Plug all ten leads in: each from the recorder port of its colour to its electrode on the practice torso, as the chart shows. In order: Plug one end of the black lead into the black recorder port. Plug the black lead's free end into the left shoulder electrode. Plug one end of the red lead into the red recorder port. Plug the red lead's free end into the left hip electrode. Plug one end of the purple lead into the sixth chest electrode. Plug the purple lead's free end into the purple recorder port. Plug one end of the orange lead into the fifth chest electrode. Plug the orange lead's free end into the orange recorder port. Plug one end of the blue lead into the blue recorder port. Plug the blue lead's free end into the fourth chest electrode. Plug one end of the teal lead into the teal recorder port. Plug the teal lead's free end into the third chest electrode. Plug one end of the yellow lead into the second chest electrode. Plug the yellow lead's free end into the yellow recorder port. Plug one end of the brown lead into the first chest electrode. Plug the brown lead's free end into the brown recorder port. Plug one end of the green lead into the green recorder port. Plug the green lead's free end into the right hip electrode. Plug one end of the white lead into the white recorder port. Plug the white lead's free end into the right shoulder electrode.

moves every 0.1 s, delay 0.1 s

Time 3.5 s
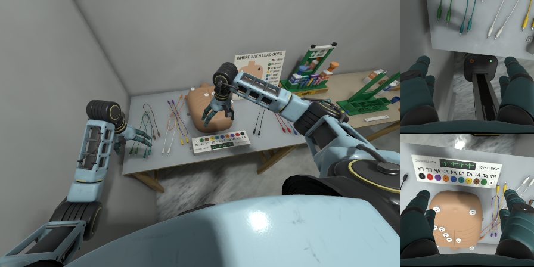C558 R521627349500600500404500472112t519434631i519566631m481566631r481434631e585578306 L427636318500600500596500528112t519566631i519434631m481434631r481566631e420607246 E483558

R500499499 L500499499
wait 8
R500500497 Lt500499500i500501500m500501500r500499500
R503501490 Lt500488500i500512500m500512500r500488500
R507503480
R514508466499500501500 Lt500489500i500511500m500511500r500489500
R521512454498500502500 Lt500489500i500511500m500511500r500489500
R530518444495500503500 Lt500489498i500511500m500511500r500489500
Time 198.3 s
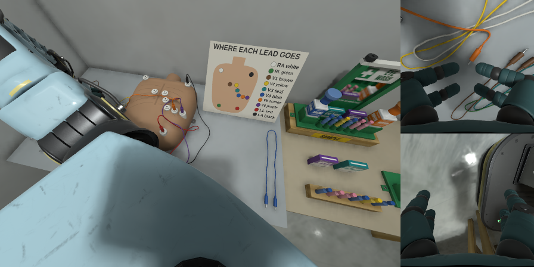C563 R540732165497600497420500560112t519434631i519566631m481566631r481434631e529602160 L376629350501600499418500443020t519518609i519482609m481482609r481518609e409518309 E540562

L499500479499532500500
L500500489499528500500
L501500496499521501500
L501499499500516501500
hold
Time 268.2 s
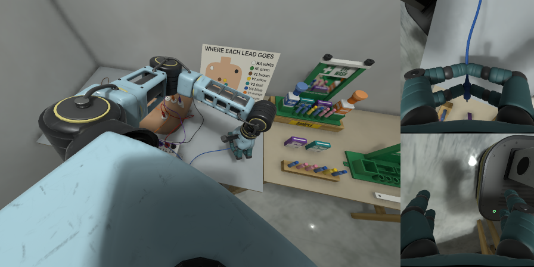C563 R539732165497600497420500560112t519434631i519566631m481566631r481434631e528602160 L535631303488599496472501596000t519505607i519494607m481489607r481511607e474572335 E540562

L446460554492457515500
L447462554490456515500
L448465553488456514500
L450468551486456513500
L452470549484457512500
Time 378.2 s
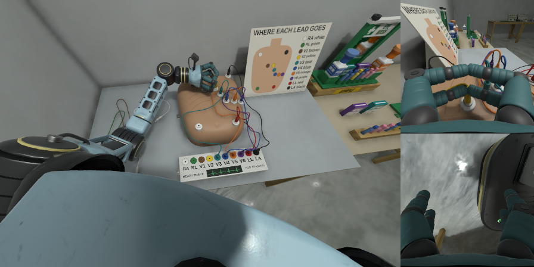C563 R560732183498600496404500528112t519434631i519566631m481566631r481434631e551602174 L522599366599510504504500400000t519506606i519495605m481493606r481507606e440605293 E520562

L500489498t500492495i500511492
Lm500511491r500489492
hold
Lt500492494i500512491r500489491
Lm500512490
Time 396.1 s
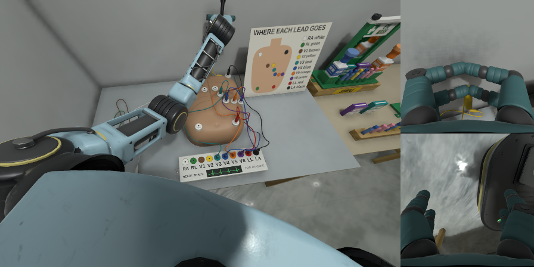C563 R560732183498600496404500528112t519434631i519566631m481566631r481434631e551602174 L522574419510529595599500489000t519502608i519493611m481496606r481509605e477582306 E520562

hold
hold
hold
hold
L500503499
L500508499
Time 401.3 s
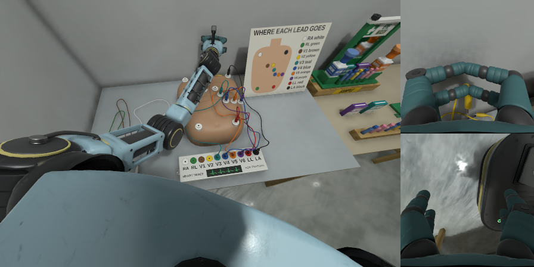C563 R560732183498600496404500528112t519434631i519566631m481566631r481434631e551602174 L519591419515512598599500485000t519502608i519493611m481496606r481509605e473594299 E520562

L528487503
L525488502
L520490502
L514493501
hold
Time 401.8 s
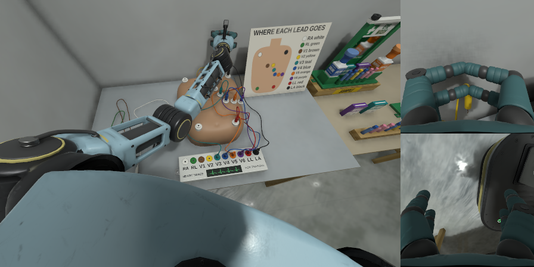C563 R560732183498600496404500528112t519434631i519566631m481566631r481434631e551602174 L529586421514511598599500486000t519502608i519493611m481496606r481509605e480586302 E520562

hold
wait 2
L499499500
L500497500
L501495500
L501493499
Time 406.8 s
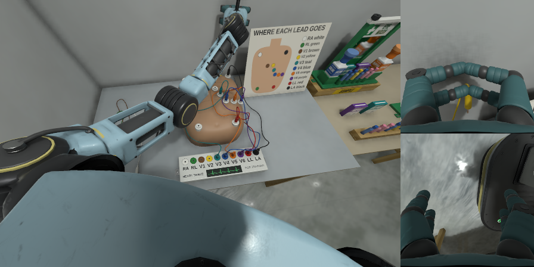C563 R560732183498600496404500528112t519434631i519566631m481566631r481434631e551602174 L536566422514515598599500485000t519502608i519493611m481496606r481509605e484573306 E520562

L495491498497500500500
L495492498497500500500
L495492498497500500500e497498504
L495491499497500501500
L494492499
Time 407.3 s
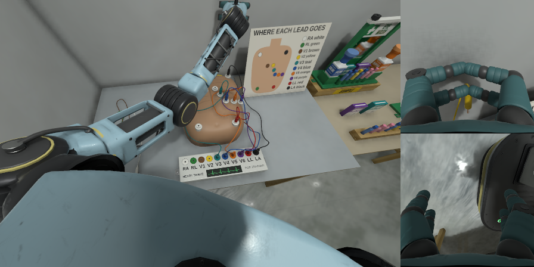C563 R560732183498600496404500528112t519434631i519566631m481566631r481434631e551602174 L534563421514519597599500485000t519502608i519493611m481496606r481509605e484573307 E520562

L495491498497500501500
L495491498
L495491498498500500500
L495491498498500500500e497496504
L495491498498500500500e497496505
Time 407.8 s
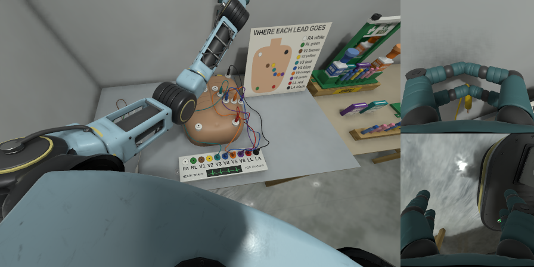C563 R560732183498600496404500528112t519434631i519566631m481566631r481434631e551602174 L532560421514523596599500485000t519502608i519493611m481496606r481509605e483572308 E520562

L495491498498500500500e496496505
L495491498498500500500e497496504
L495492498498500500500e497496504
L495491498498500500500e498496503
L495492498498500500500e497497503
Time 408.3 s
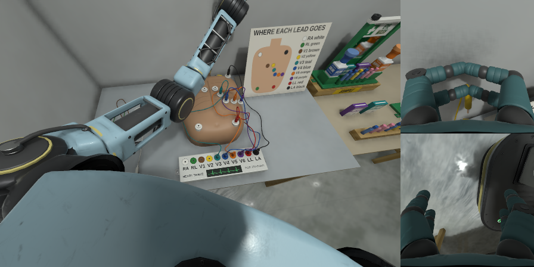C563 R560732183498600496404500528112t519434631i519566631m481566631r481434631e551602174 L531558421514525596599500485000t519502608i519493611m481496606r481509605e482571309 E520562

L495492498498500500500
L495492498
L494492498
L495491498
L495492498
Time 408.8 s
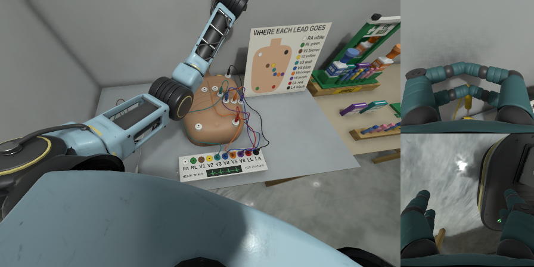C563 R560732183498600496404500528112t519434631i519566631m481566631r481434631e551602174 L529555421514527595599500485000t519502608i519493611m481496606r481509605e481570310 E520562

L495491498
L495493498
L496495499
hold
hold
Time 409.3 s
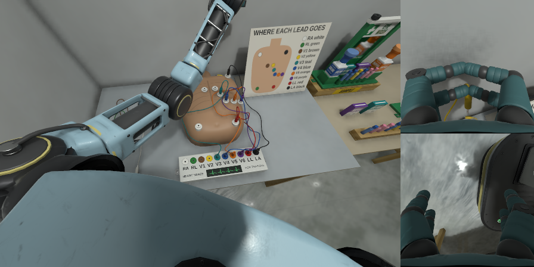C563 R560732183498600496404500528112t519434631i519566631m481566631r481434631e551602174 L528552420514527595599500485000t519502608i519493611m481496606r481509605e481570311 E520562

hold
hold
hold
hold
hold
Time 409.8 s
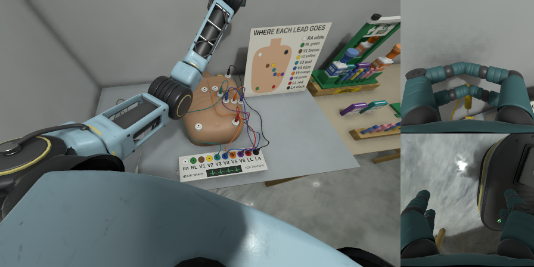C563 R560732183498600496404500528112t519434631i519566631m481566631r481434631e551602174 L528552420514527595599500485000t519502608i519493611m481496606r481509605e481570311 E520562

hold
hold
hold
hold
hold
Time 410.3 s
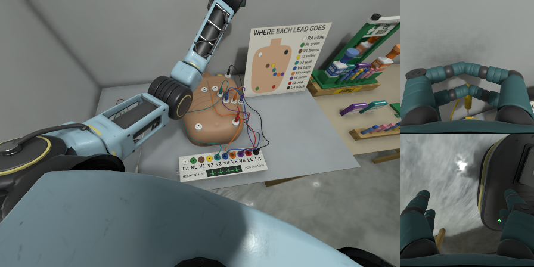C563 R560732183498600496404500528112t519434631i519566631m481566631r481434631e551602174 L528552420514527595599500485000t519502608i519493611m481496606r481509605e481570311 E520562

L497494499
L496489498
L494483498501501500500
L493479498501502500500
L491475498502502500500
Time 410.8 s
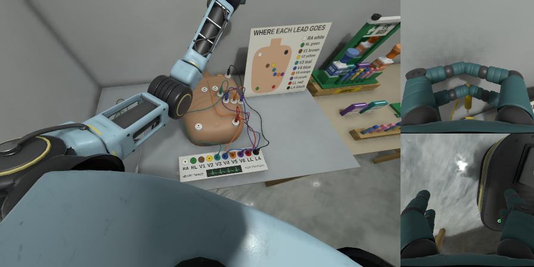C563 R560732183498600496404500528112t519434631i519566631m481566631r481434631e551602174 L527550420514527595599500485000t519502608i519493611m481496606r481509605e481569311 E520562

L491473497502503500500
L490471497502503500500
L489469496502503500500
L488467497502503500500
L487466496502503499500
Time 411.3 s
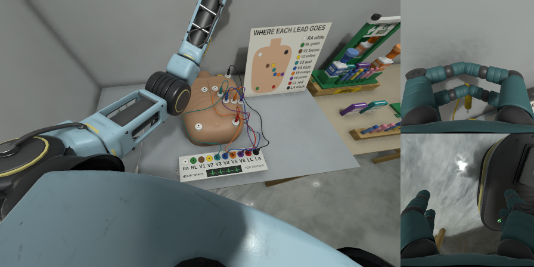C563 R560732183498600496404500528112t519434631i519566631m481566631r481434631e551602174 L524540419518525595598500482000t519502608i519493611m481496606r481509605e480567312 E520562

L487464497503504499500
L486463496503504499500
L486463496503504499500
L485462496503504499500
L484461496503504499500
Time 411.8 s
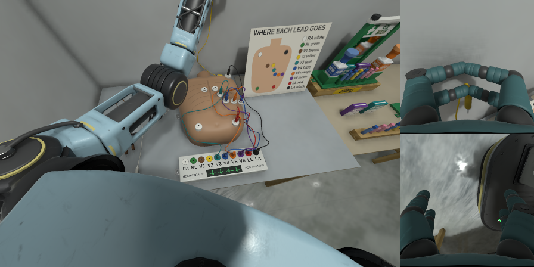C563 R560732183498600496404500528112t519434631i519566631m481566631r481434631e551602174 L519527418522522595597500477000t519502608i519493611m481496606r481509605e478563314 E520562

L484461496503504499500e491483508
L483461496502504499500e490481508
L483460496502504499500
L481460496502503500500
L480460495503503500500
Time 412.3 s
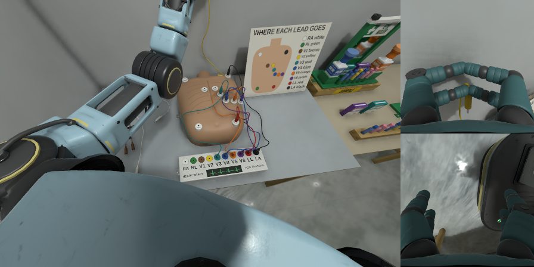C563 R560732183498600496404500528112t519434631i519566631m481566631r481434631e551602174 L514512417528519594596500472000t519502608i519493611m481496606r481509605e475556317 E520562

L479459495503503499500
L477459495502503499500
L476458494502503499500
L475458494
L474460493502502500500
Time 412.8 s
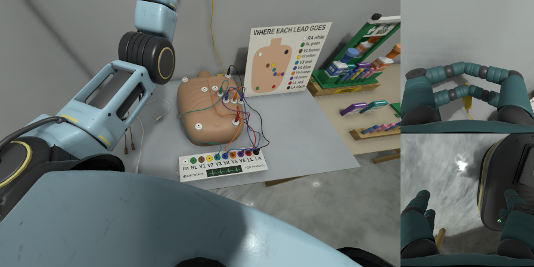C563 R560732183498600496404500528112t519434631i519566631m481566631r481434631e551602174 L506496416532516594595500468000t519502608i519493611m481496606r481509605e472547319 E520562

L474462493
L472465493
L471467493
L470470492
L470473492500501499500
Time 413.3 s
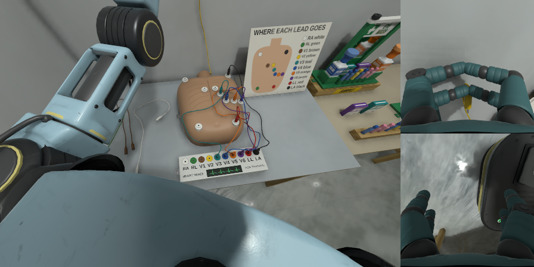C563 R560732183498600496404500528112t519434631i519566631m481566631r481434631e551602174 L496482414533515593594501466000t519502608i519493611m481496606r481509605e468536320 E520562

L469477492
L468479492
L467481491
L467483490
L466484489
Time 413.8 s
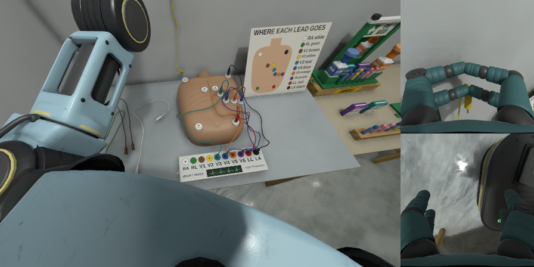C563 R560732183498600496404500528112t519434631i519566631m481566631r481434631e551602174 L484473411534514593594500465000t519502608i519493611m481496606r481509605e462530320 E520562

L466485488
L466486488
L466487487
L467488487
L467489487
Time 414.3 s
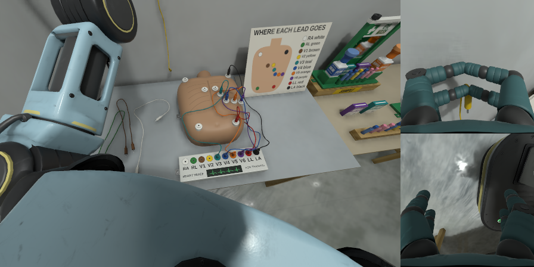C563 R560732183498600496404500528112t519434631i519566631m481566631r481434631e551602174 L472468408534514593594500465000t519502608i519493611m481496606r481509605e457527320 E520562

L469490487
L470491487
L472492488
L474493488
L477494489
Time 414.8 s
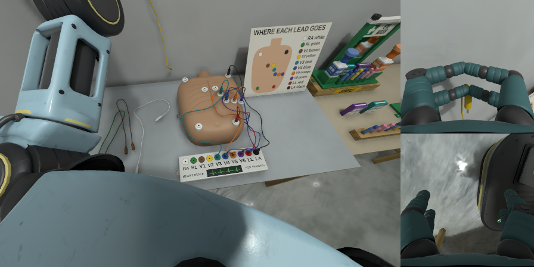C563 R560732183498600496404500528112t519434631i519566631m481566631r481434631e551602174 L460464403534514593594500465000t519502608i519493611m481496606r481509605e452525320 E520562

L480495490
L486496493
hold
hold
hold
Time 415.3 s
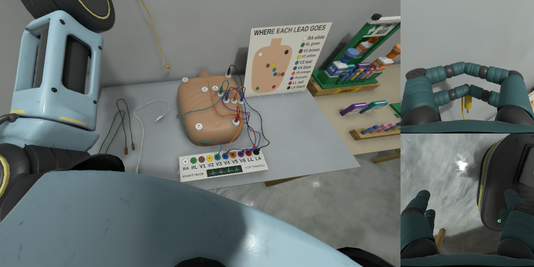C563 R560732183498600496404500528112t519434631i519566631m481566631r481434631e551602174 L453463401534514593594500465000t519502608i519493611m481496606r481509605e449523320 E520562

hold
hold
hold
L501499498
hold
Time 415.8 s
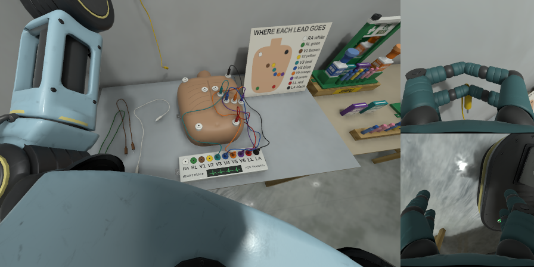C563 R560732183498600496404500528112t519434631i519566631m481566631r481434631e551602174 L452463400534514593594500465000t519502608i519493611m481496606r481509605e449523320 E520562

hold
hold
L500499498
hold
hold
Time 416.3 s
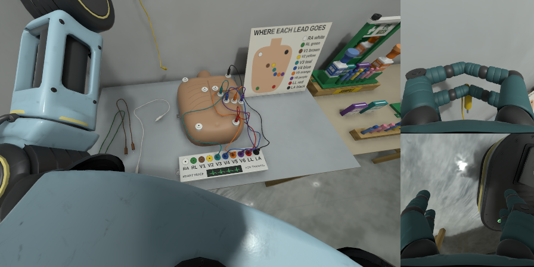C563 R560732183498600496404500528112t519434631i519566631m481566631r481434631e551602174 L453463400534514593594500465000t519502608i519493611m481496606r481509605e449523320 E520562

hold
hold
hold
hold
hold
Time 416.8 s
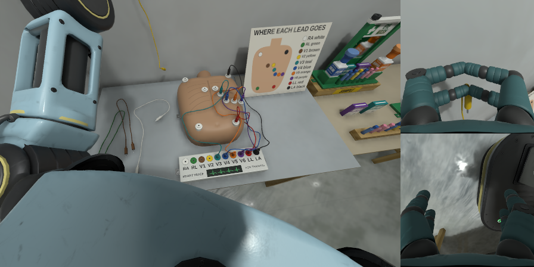C563 R560732183498600496404500528112t519434631i519566631m481566631r481434631e551602174 L453463400534514593594500465000t519502608i519493611m481496606r481509605e449523320 E520562

hold
hold
hold
hold
hold
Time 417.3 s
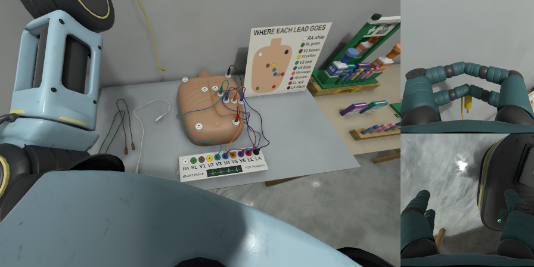C563 R560732183498600496404500528112t519434631i519566631m481566631r481434631e551602174 L453463400534514593594500465000t519502608i519493611m481496606r481509605e449523320 E520562

hold
hold
hold
hold
hold
